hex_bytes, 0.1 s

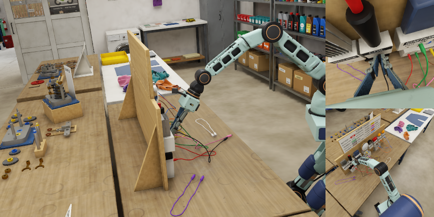R -15 647 1467, -56 82 -11, -20 0 98, 10. Base. Camera 855, -3 34 94, 100 10 0

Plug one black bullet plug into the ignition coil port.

800800800800800800FFF800800800
